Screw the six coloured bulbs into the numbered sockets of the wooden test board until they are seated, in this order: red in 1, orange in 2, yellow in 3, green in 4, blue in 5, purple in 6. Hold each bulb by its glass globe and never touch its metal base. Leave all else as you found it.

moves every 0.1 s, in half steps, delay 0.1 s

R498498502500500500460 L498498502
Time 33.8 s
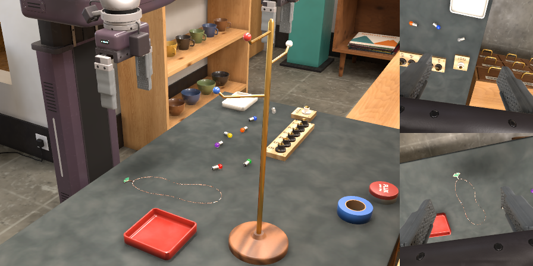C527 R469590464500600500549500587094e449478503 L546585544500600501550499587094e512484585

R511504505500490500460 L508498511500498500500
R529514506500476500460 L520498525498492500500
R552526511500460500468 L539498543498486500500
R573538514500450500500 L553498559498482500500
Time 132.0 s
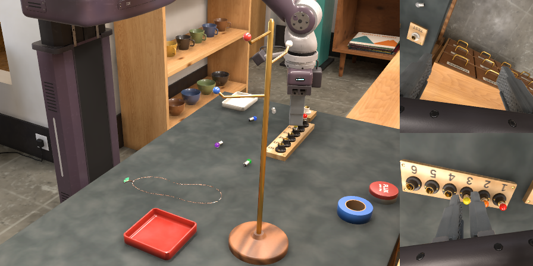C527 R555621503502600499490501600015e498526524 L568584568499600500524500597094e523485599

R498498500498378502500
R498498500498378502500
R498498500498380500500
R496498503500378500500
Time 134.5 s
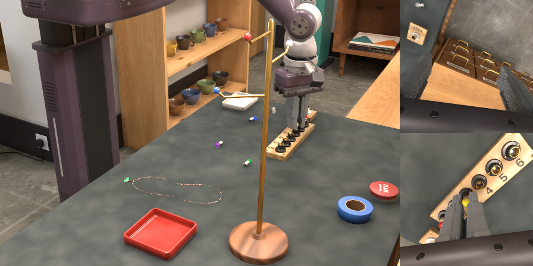C527 R555623503501600500402501483010e499529524 L568584568499600500524500597094e523485599

R496498501502620500500
R496498501502620500500
R494498501502622500500
R494498501500624500500
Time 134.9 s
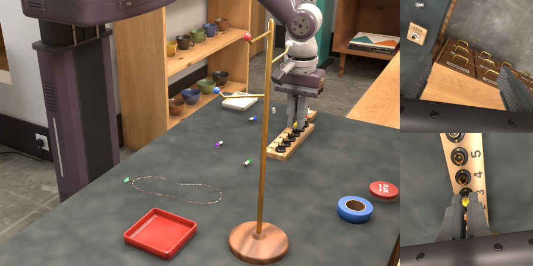C527 R556623503502600500425502566010e499529524 L568584568499600500524500597094e523485599

R494498501502622500500
R492498501502622500500
R492498501502620500500
R492498503502622502500
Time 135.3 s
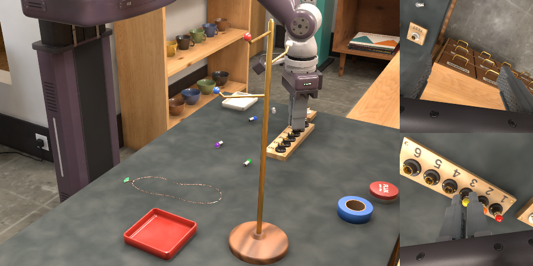C527 R556623503502600499504501600010e499529524 L568584568499600500524500597094e523485599

R492498503502622502500
R492498503502622500500e504500497 Le504506497
R492498503502622500500e504500497
R493498505504622499500
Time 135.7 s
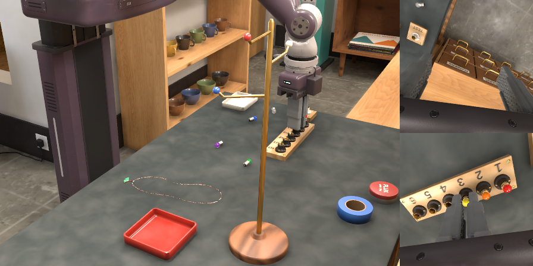C527 R556623502502600499580499559010e499528524 L568584568499600500524500597094e523485599

R495498505504622499500
R495498505502622500500
R495498505502622500500
R495498505502622500500
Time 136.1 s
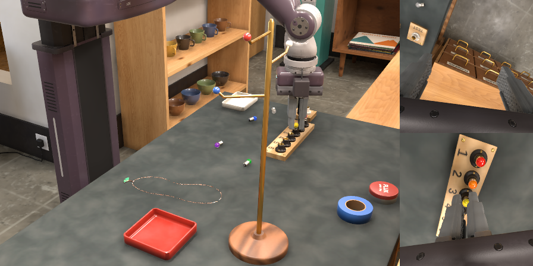C527 R555623503502600499599498485010e499528524 L568584568499600500524500597094e523485599

R496498503502622500500
R494498501502620500500
R494498501502620500500
R494498503502624500500
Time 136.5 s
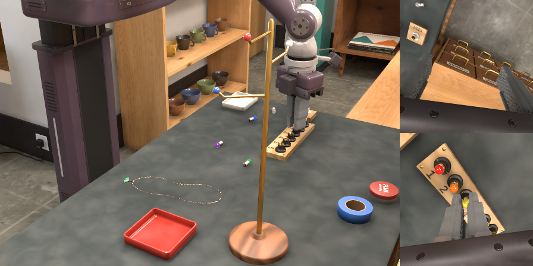C527 R555623503502600499540499408010e499529524 L568584568499600500524500597094e523485599

R496498503502614500505
R496498503502572500500
R496498503500528500500
hold
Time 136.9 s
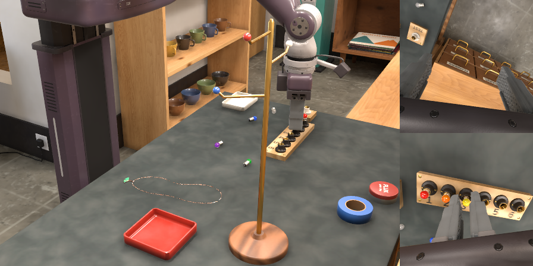C527 R555623503501600500486500401015e499529524 L568584568499600500524500597094e523485599

hold
hold
R491480495500494500500
R484464490500482500500
R482464484500452500500
